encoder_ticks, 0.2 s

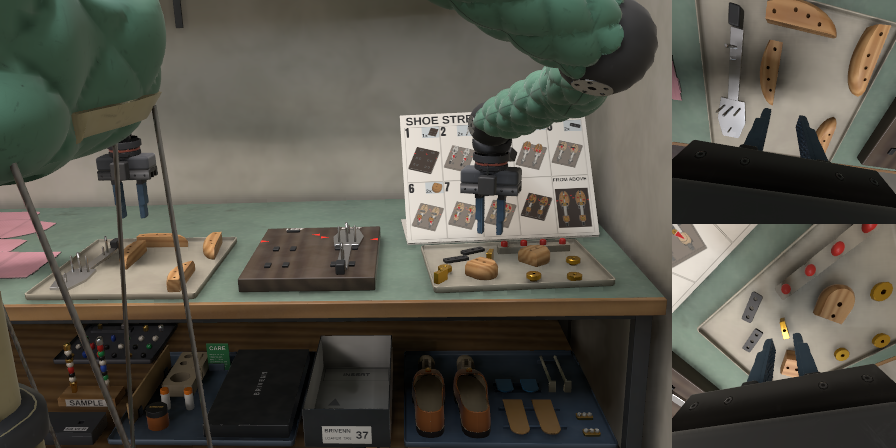R joints 54 43 -75 73 67 -72 32, 850 -368 76, 0 0 -100, -1 -100 0, 26. L joints 45 58 -75 108 60 -75 66, 640 334 124, 0 0 -100, 25 -97 0, 36. Torso joints 945. Base. Camera -509 -624 507, 88 38 -29, 38 -92 -5
2659,2533,1194,2884,2814,1227,2408,26,2565,2711,1198,3281,2734,1194,2793,36,945,0,0,2048

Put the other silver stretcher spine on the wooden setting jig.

2659,2532,1194,2883,2813,1228,2407,26,2547,2762,1205,3281,2748,1227,2746,36,945,0,0,2048
